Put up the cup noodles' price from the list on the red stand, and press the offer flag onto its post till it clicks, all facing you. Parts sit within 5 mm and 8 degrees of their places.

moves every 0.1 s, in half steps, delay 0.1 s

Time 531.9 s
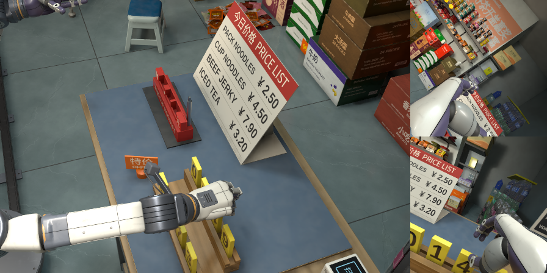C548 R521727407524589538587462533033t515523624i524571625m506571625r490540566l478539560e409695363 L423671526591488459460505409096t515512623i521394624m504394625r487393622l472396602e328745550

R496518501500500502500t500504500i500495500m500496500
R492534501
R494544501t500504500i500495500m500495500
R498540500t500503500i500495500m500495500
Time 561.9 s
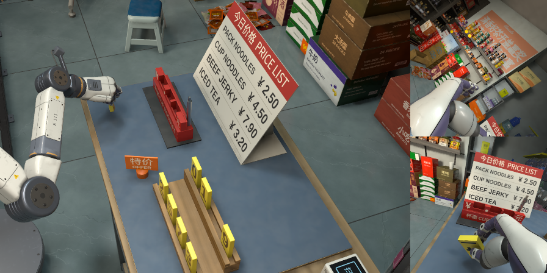C548 R440745513509590542596481519006t516535624i524556625m508556626r489542556l478542551e413730408 L400671555598488486486505401096t515512623i521394624m504394625r487393622l472396602e302745551

R497504507465482489500
R499504508464482488500
R499504508466484487500
R499504506468484488500
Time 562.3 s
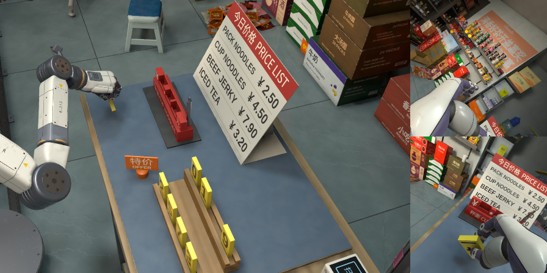C548 R440745514513597519591481537006t516535624i524556625m508556626r489542556l478542551e418727415 L400671555598488486486505401096t515512623i521394624m504394625r487393622l472396602e302745552

R498504505472486490500
R498502504483492495500
R499500502
hold
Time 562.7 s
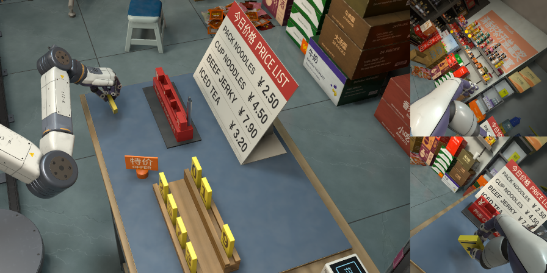C548 R440746514518598502586483548006t516535624i524556625m508556626r489542556l478542551e421725421 L400671555598488486486505401096t515512623i521394624m504394625r487393622l472396602e302745552

hold
R499502502488494497500e510490511
R498504504477490492500
R499506508472486490500
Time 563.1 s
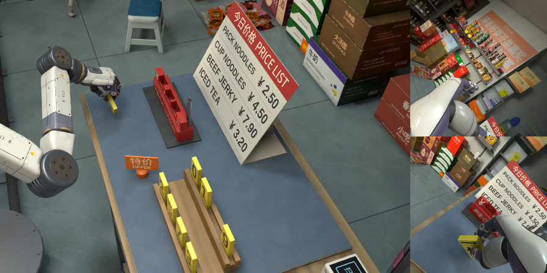C548 R440746514519598499585484550006t516535624i524556625m508556626r489542556l478542551e422724422 L400671554598488486486505401096t515512623i521394624m504394625r487393622l472396602e302745552

R497508507469484491500
R497508507467484490500
R498510505468484488500
R498512505468484488500
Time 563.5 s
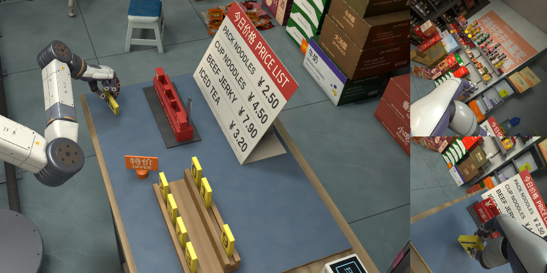C548 R440748514526595483579489560006t516535624i524556625m508556626r489542556l478542551e424721429 L400671555598488486486505401096t515512623i521394624m504394625r487393622l472396602e303745552

R498510505472486490500
R498510504477490492500
R498510504483492495500
hold
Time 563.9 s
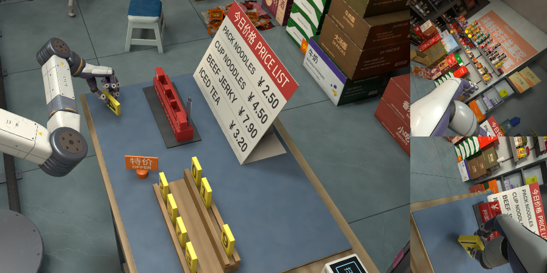C548 R440750515536587466572498570006t516535624i524556625m508556626r489542556l478542551e425719434 L400671555598488486486505401096t515512623i521394624m504394625r487393622l472396602e303745552

R500502500
hold
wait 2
R503508499503500497500
R503518497504500495500
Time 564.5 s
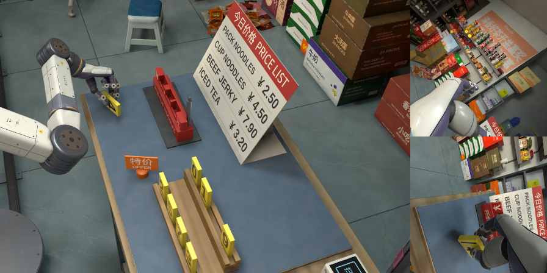C548 R439751515538585463570500571006t516535624i524556625m508556626r489542556l478542551e425719436 L400671555598488486486505401096t515512623i521394624m504394625r487393622l472396602e303745552

R503524497e499502488
R503522499
R500518500
R498514499
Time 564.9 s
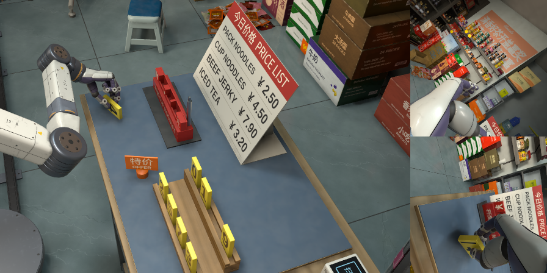C548 R440754515539585464570497571006t516535624i524556625m508556626r489542556l478542551e425720434 L400671554598488486486505401096t515512623i521394624m504394625r487393622l472396602e302744551

hold
R500502500
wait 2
Rt502514495i498493497m498492496
R500500500t501500500i500499500m500499500
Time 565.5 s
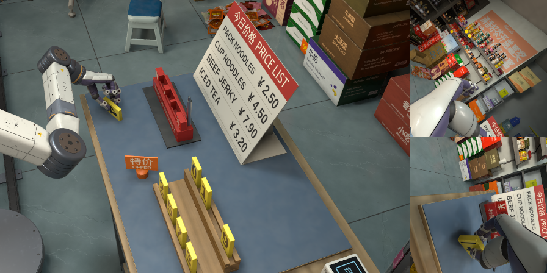C548 R440756515539585464570497571006t516535624i524556625m508556626r489542556l478542551e424720434 L400671555598488486486505401096t515512623i521394624m504394625r487393622l472396602e302745551

R500498500t500498500i500502500m501502500
R500494500t500497500i500504500m501504500
R500472500t500491499i501511499m500512499r500499502l500500502
R503452499504500502500t500485500i500516500m499516500r501497503l500499504
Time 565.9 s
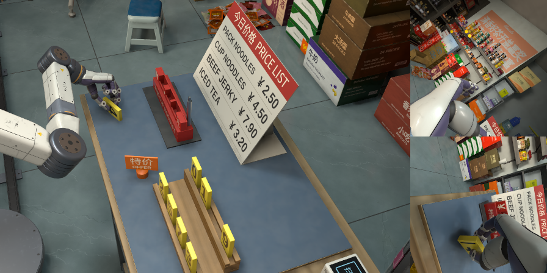C548 R440756515539585464570497571011t516532624i524558625m508559626r489542556l478542551e424720434 L400671555598488486486505401096t515512623i521394624m504394625r487393622l472396602e302745551

R504452495511500509500t499490500i499512500m499512500r500499506
R508464492520500520500m499505500r500499504l501498505
R508478491526500526500l501499503
R510486491527500529500r500500502l501499503
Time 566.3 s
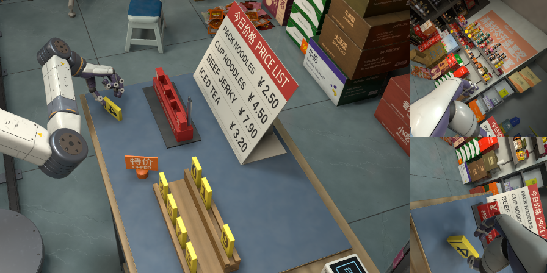C548 R440747514534590471570497571038t515520624i524573625m507573626r490540562l478540556e426718431 L400671555598488486486505401096t515512623i521394624m504394625r487393622l472396602e302745552

R508492491525500528500t500501500r500500502e503496449
R508492491526500526500r500500502e503496449
R508494491527500527500r500500502l500500501
R508494491527500529500
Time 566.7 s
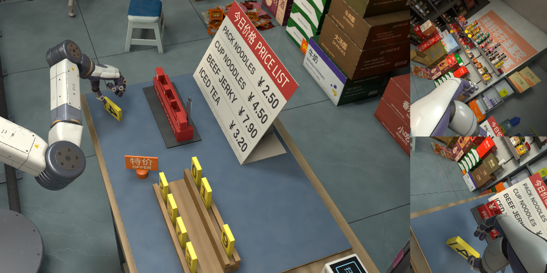C548 R441745513515598488571498571038t515520624i523574625m507573625r490540564l479539559e426718421 L400671555598488486486505401096t515512623i521394624m504394625r487393622l472396602e302745552

R508496491527500529500
R510498491527500527500r500500501
R511498490527500527500
R508498491527500527500
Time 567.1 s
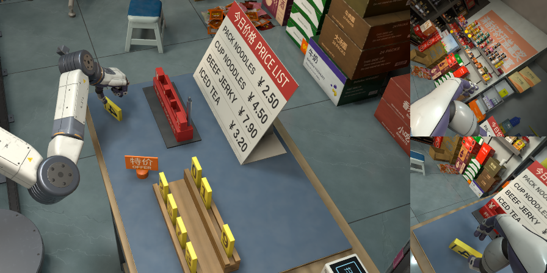C548 R442745512496600507571498570038t515520624i523574625m507573625r490540566l478539560e425718410 L400671555598488486486505401096t515512623i521394624m504394625r487393622l472396602e303745552

R508500491527500529500
R508502491525500528500
R508502491526500526500
R508502491527500527500
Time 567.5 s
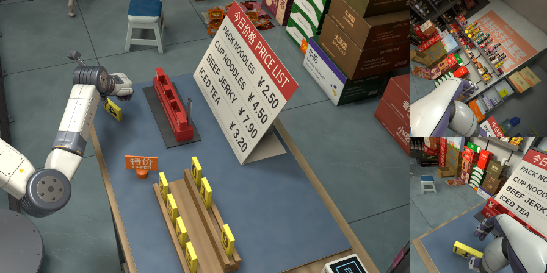C548 R444744511476594525571499570038t515520624i523574625m507573625r490540566l478539560e422718402 L400671555598488486486505401096t515512623i521394624m504394625r487393622l472396602e303745552

R508504491527500527500
R508506491527500527500
R508508492526500526500
R508508492522502525500
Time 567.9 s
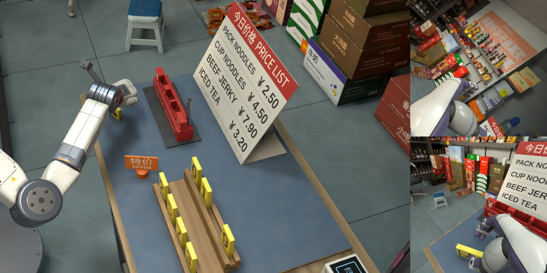C548 R444744510462583540571499570038t515520624i523574625m507573625r490540566l478539560e418719395 L400671555598488486486505401096t515512623i521394624m504394625r487393622l472396602e303745552

R505508493517502521500
R504510495513500515500
R501508498508500508500
R500502500
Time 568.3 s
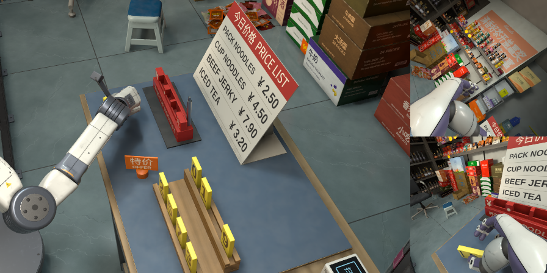C548 R445745509450569552572500570038t515520624i523574625m507573625r490540566l478539560e415721393 L400671555598488486486505401096t515512623i521394624m504394625r487393622l472396602e303745552

hold
hold
hold
R500518500501498498500t500504500i500496500m499495500
R500536500
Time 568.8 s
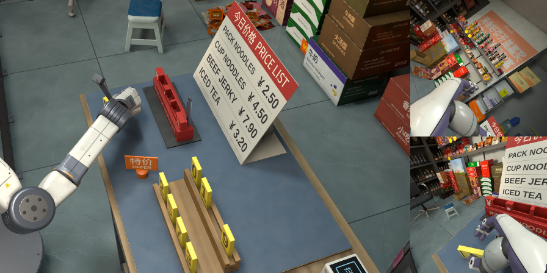C548 R445746509448567553572500570037t515521624i523573625m507573625r490540566l478539560e415721393 L400671555598488486486505401096t515512623i521394624m504394625r487393622l472396602e303745552

R500546500500498500500t500504500i500496500m500495500
R499540502t500504500i500496500m500495500
R500532500i500496500m500495500
R500522500t500504500i500496500m500495500
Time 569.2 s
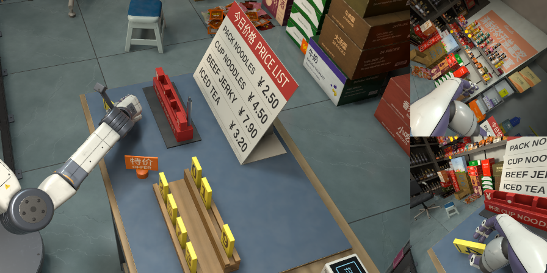C548 R445754509448567553571500571026t515526624i523568625m506566625r490540566l478539560e413724394 L400671555598488486486505401096t515512623i521394624m504394625r487393622l472396602e303745552

R500512500t500504500i500496500m500495500
Rt500504500i500496500m500495500
Rt500504500i500496500m500495500
Rt500504500i500496500m500494500
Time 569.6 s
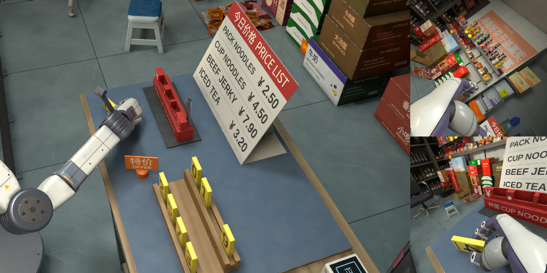C548 R445756509448567553571500570015t515531624i523563625m506560626r490540566l478539560e412725394 L400671555598488486486505401096t515512623i521394624m504394625r487393622l472396602e303745552

Rt500504500i500495500m500494500
Rt500499500i500495500m500499499
Ri500495500
Ri500495500
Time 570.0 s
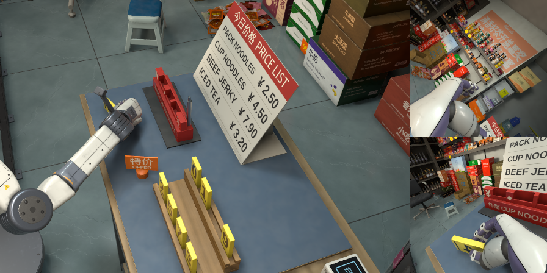C548 R445756509448567553571500570010t515531625i524557626m506556626r490540566l478539560e412725394 L400671555598488486486505401096t515512623i521394624m504394625r487393622l472396602e303745552

Rt500507498i500498499m500497499
Rt501518495i499494497m500492497r500501498l501500498
R500490500t503527490i497490495m499488495r500500497
R500478500t503528488i497487494m499487493r500500497l501500497e509486495
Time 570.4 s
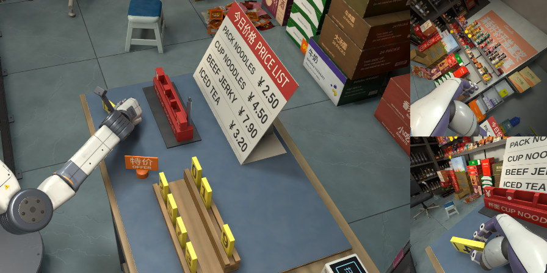C548 R445756509448567553571500570007t515533624i524555625m507555625r490540565l479539559e412725394 L400671555598488486486505401096t515512623i521394624m504394625r487393622l472396602e303745552

R502466501m499486493r500500497
R504460502497502497500t503527489r500500497l501500497
R508462506491504492500r500500497
R513468510488504488500m496486492r500500497l500500498
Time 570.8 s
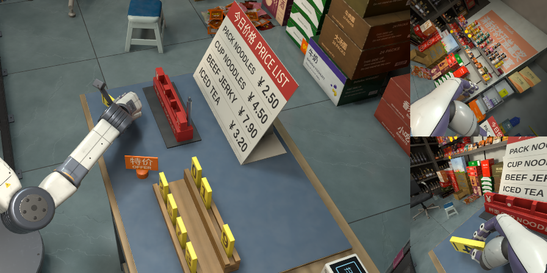C548 R446749509450569552572500570006t516534624i524555625m509555625r490540561l479539555e414722393 L400671554598488486486505401096t515512623i521394624m504394625r487393622l472396602e302745551

R509482510491502492500i497488495r500501497l500500498
hold
Rr500501498l500501498
hold
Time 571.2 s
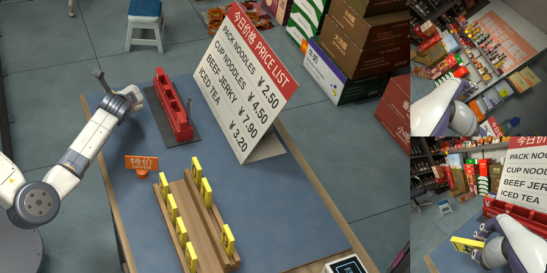C548 R447746510454574549573500569006t516534624i524555625m508555625r490541558l479540553e417720395 L400671555598488486486505401096t515512623i521394624m504394625r487393622l472396602e302745551

hold
R508488508492504492500t503527489r499501499l500501499
R515476515483506484500
R522466520476508476500
R525466522472510475500m497485492r500502499l500501500
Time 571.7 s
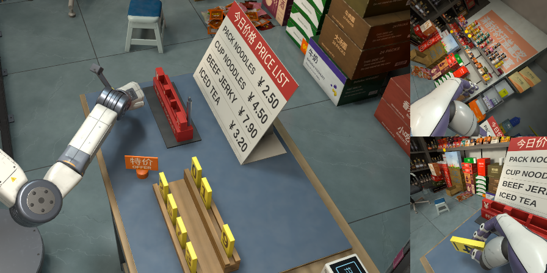C548 R449744512459579546574500567006t516534624i524555625m508555625r490542556l478541551e419719397 L400671554598488486486505401096t515512623i521394624m504394625r487393622l472396602e302745551

R526464525471510476500
R526468525471510476500
R526470525469510476500
R526470525469510476500
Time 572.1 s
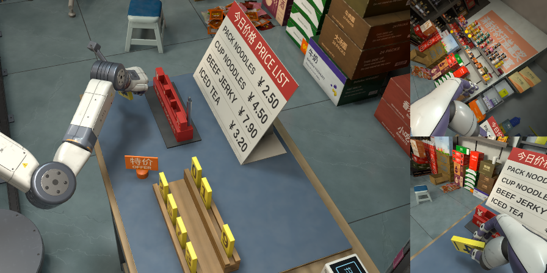C548 R455738516476592531578500562006t516534624i524555625m505555625r490543556l478542551e426715408 L400671555598488486486505401096t515512623i521394624m504394625r487393622l472396602e302745551

R526470525468510477500
R524472524468510477500
R526474525468510477500
R526476525468510479500
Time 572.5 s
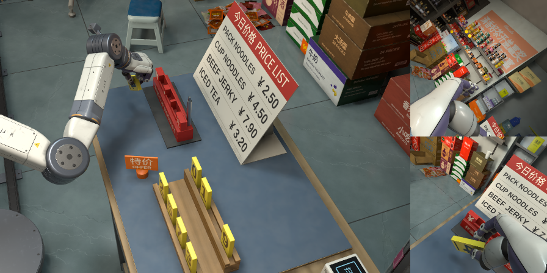C548 R460733519491599513582500557006t516534624i524555625m505554625r490543556l478542551e431710422 L400671555598488486486505401096t515512623i521394624m504394625r487393622l472396602e302745551

R526476526468510479500
R526478526468510479500
R526478526468510479500
R526480525467508481500
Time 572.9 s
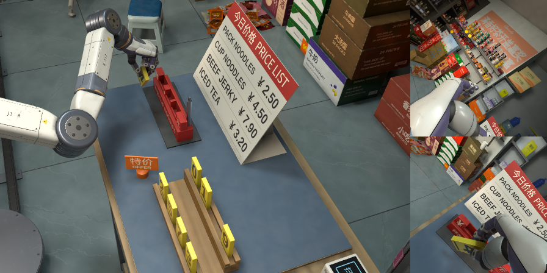C548 R467728524507599488587500550006t516534624i524555625m505554625r490543556l478542551e434703437 L400671555598488486486505401096t515512623i521394624m504394625r487393622l472396602e302745551

R526482525467508481500
R528484525466510483500
R527486527466510483500
R527488527466510483500
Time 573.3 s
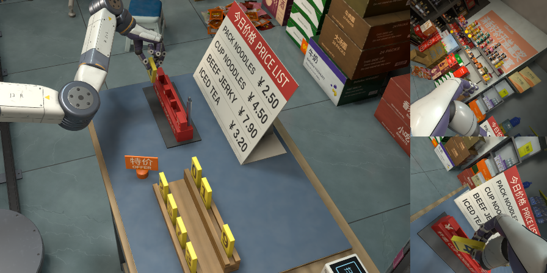C548 R472724527517593467589500545006t516534624i524555625m505554625r490543556l478542551e434696453 L400671555598488486486505401096t515512623i521394624m504394625r487393622l472396602e302745551

R526492525468508484500
R525498522470508485500
R520508515477506488500
R512514512484504493500
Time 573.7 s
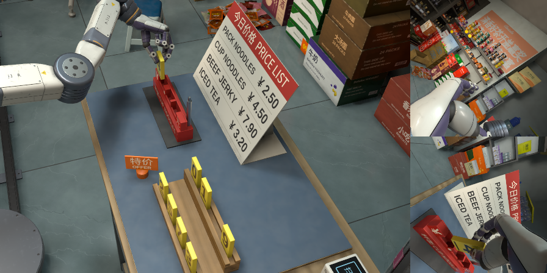C548 R478722532523580445592500539006t516534624i524555625m505554625r490543556l478542551e428689469 L400671555598488486486505401096t515512623i521394624m504394625r487393622l472396602e302745551

R507510505491502496500
hold
hold
hold
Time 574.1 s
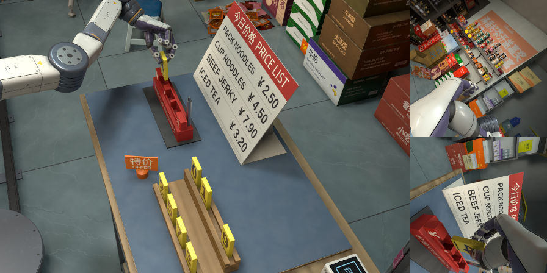C548 R481723533525573436593500536006t516534624i524555625m505554625r490543556l478542551e425687475 L400671555598488486486505401096t515512623i521394624m504394625r487393622l472396602e302745551

hold
R501510503500496504500
R501518503499492506500
R502524501499494506500
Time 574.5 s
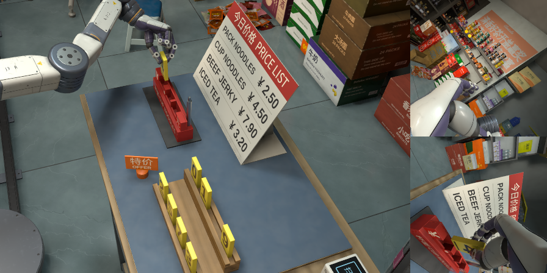C548 R481724533525573436593501537006t516534624i524555625m505554625r490543556l478542551e425688475 L400671555598488486486505401096t515512623i521394624m504394625r487393622l472396602e302745551

R500524500
R500530500t502527489i497487494
R500534500
R500536500e496510500
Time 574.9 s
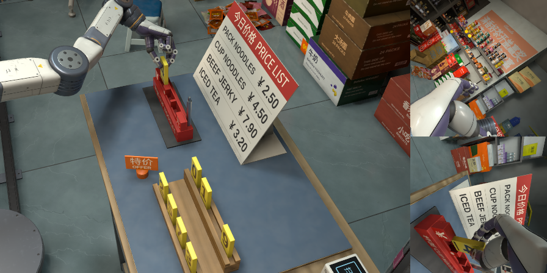C548 R481729533524574437592503539006t516534624i524555625m505554625r490543556l478542551e424690474 L400671555598488486486505401096t515512623i521394624m504394625r487393622l472396602e302745551

R499530502
R500522500
R500516500
hold
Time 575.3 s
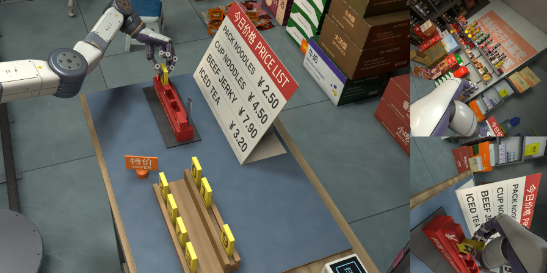C548 R481735533524573437592503539006t516534624i524555625m505554625r490543556l478542551e423692475 L400671555598488486486505401096t515512623i521394624m504394625r487393622l472396602e302745552

R500504500
R500502500
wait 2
Rt501514496i498493498m500492496
R500500500t501500500i500499500m500499500
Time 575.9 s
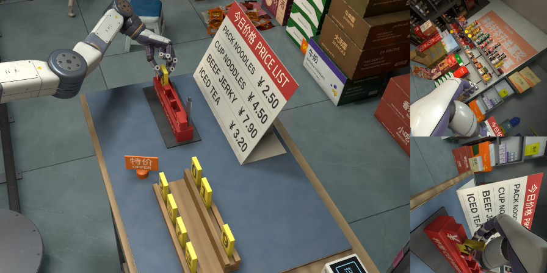C548 R481736533525574437592503539006t515534624i524555625m505554625r490543556l478542551e423692475 L400671555598488486486505401096t515512623i521394624m504394625r487393622l472396602e302745552

R500498500t500498500i500502500m500502500
R502494501t500497500i500504500m500504500
R502472501t500491500i501512500m500513500r500499502l500499501
R501446494t500489500i500514500m500515500r500496504l501498505
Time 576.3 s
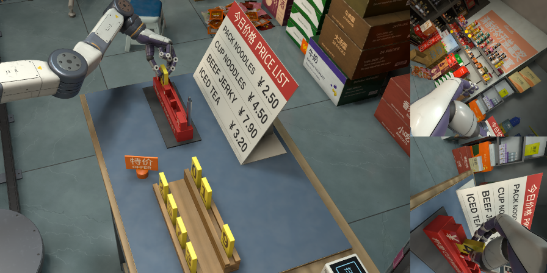C548 R481735533524574437592503539013t515530624i524559625m505558625r490543556l478542551e423692475 L400671555598488486486505401096t515512623i521394624m504394625r487393622l472396602e302745552

R503434462504500500500t500493500i500510500r500499505l500499503
R507440429506500501500t500498500r500499503l501498503
R514460399508502501500m501501500r500501504l501498503e559504386
R515478386508502501500e550508376
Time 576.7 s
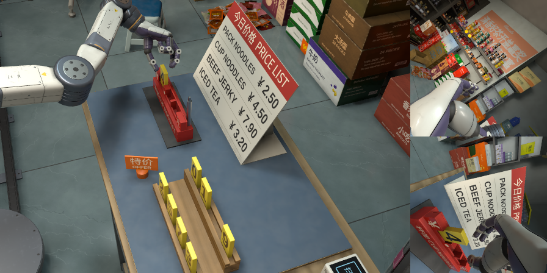C548 R481725527525575439592502540035t515521624i524571625m506571625r490541561l478540555e430690465 L400671555598488486486505401096t515512623i521394624m504394625r487393622l472396602e302745552

R515494382511502500500r500501503e539514371
R511498385511502500500r500500502l500500502e527514374
R511504385510502502500e516514374
R514506384508502501500r500499501e508508377
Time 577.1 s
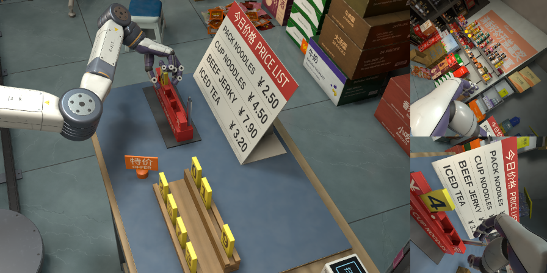C548 R484722501525580445592499539034t515522625i524571625m506572625r490541565l479538559e438692440 L400671555598488486486505401096t515512623i521394624m504394625r487393622l472396602e302745552

R514508384508502501500r500499501l500501501e498504375
R513508386511502500500e491496376
R513512386511502500500
R513514386511502500500
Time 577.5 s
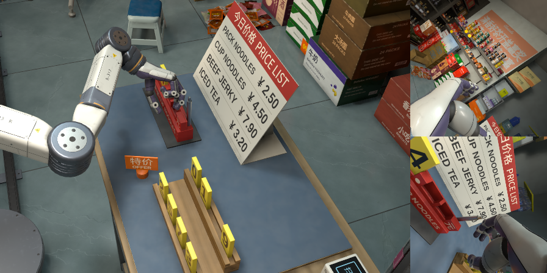C548 R487724478524584451592496538034t515522625i524571625m506572625r490540566l478539560e438693414 L400671555598488486486505401096t515512623i521394624m504394625r487393622l472396602e302745552

R513514386511500500500
R513514386511500500500
R511516385511502500500
R511518385509502500500
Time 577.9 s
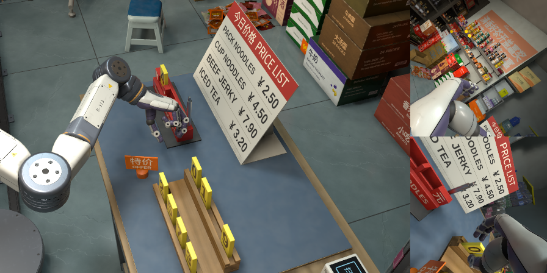C548 R489727455524587457592493537034t515522625i524571625m506572625r490540566l478539560e431690389 L400671555598488486486505401096t515512623i521394624m504394625r487393622l472396602e302745552

R512518387509502500500
R513520390511500500500
R512522392511500500500
R511522400509502500500
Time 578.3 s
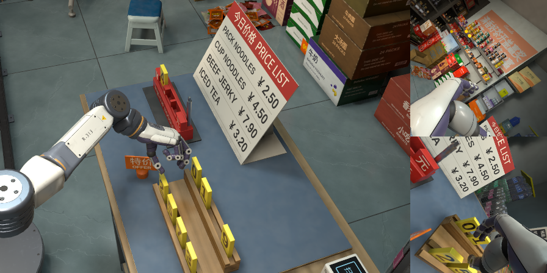C548 R491731432524590463593490536034t515522625i524571625m506572625r490540566l478539560e420679369 L400671555598488486486505401096t515512623i521394624m504394625r487393622l472396602e302745552

R508520418506502501500
R507516444506500501500
R504510471
hold
